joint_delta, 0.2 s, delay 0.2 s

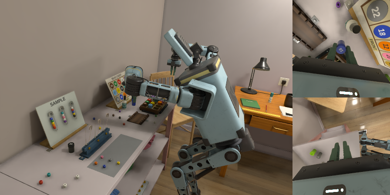R joints 38 113 7 121 115 -88 122, 380 -424 182, 0 -1 -100, -100 2 -1, 13. L joints 130 20 -94 93 -84 88 113, 522 56 74, 0 0 -100, 64 -76 0, 28. Torso joints 301. Base. Camera -43 1348 677, 32 -87 -38, -92 -37 8

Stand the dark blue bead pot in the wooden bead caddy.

L516511544575519540167494
